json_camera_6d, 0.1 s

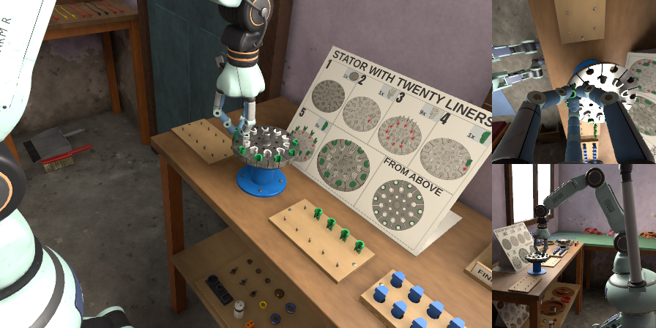R -17 -77 810, -6 80 59, 100 4 6, 7, tips 0 -12 146, 10 5 146, -9 5 146. Base. Camera 568, 7 -80 -60
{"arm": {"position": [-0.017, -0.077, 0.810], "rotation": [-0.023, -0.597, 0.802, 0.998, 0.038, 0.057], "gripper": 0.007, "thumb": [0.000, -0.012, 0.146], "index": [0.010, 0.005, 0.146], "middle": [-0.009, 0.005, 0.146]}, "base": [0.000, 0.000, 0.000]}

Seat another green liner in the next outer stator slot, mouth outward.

{"arm": {"position": [-0.017, -0.075, 0.811], "rotation": [-0.024, -0.600, 0.800, 0.997, 0.040, 0.060], "gripper": 0.000, "thumb": [0.000, -0.008, 0.145], "index": [0.007, 0.003, 0.144], "middle": [-0.006, 0.002, 0.144]}, "base": [0.000, 0.000, 0.000]}
